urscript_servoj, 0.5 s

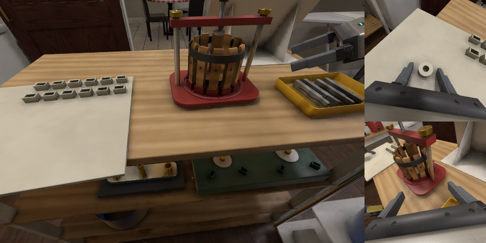R joints 101 63 -89 82 -42 64 -55, 538 -243 132, 32 78 -53, 93 -38 0, 110. L joints 113 128 -98 131 -121 70 -142, 298 553 25, 59 39 -71, 55 -84 0, 58. Torso joints 296. Base. Head 5 44. Camera 122 8 283, 71 7 -70, 10 -100 0
servoj([1.7560, 1.1056, -1.5541, 1.4336, -0.7245, 1.1091, -0.9665]) # right
rq_move(0) # right
servoj([1.9673, 2.2273, -1.7153, 2.2809, -2.1070, 1.2216, -2.4848]) # left
rq_move(121) # left
set_torso([0.296])
set_base([0.000, 0.000, 0.0000])
set_head([0.0957, 0.7705])

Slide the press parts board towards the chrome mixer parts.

servoj([1.7561, 1.1043, -1.5544, 1.4326, -0.7248, 1.1091, -0.9659]) # right
rq_move(1) # right
servoj([1.9625, 2.2305, -1.7291, 2.2829, -2.1210, 1.2093, -2.4761]) # left
rq_move(208) # left
set_base([0.000, 0.000, -0.0001])
set_head([0.0978, 0.7697])
